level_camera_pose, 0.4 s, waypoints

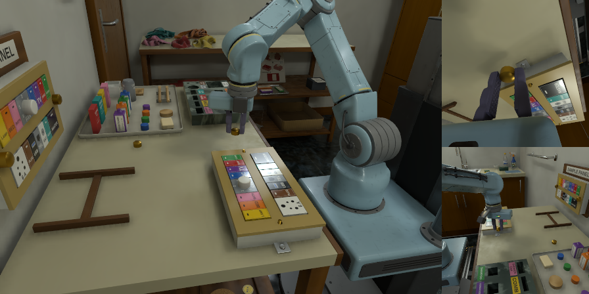R 54 317 670, 0 100 1, 99 1 -14, 21. Camera 388, 1 48 87, 100 -2 0
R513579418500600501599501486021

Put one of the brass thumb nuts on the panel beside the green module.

R518581404499600501600501509016
